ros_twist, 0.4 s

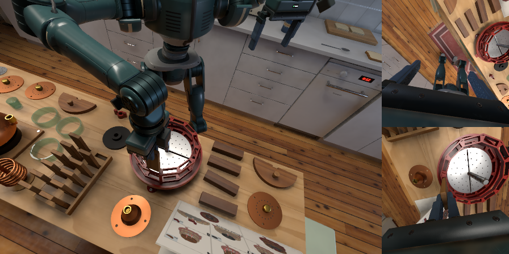R 554 -240 230, 0 0 -100, -77 64 0, 11. L 386 158 405, 0 0 -100, 0 -100 0, 110. Base. Camera 784 -262 653, -53 28 -80, 33 94 11

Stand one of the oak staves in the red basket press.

right_twist: {linear: {x: -0.001, y: -0.001, z: -0.123}, angular: {x: 0.01, y: -0.02, z: 0.02}}
right_gripper: {position: 0.000}
left_twist: {linear: {x: 0.000, y: 0.000, z: 0.000}, angular: {x: 0.00, y: 0.00, z: 0.00}}
left_gripper: {position: 0.110}
cmd_vel: {linear: {x: 0.000, y: 0.000}, angular: {z: 0.000}}
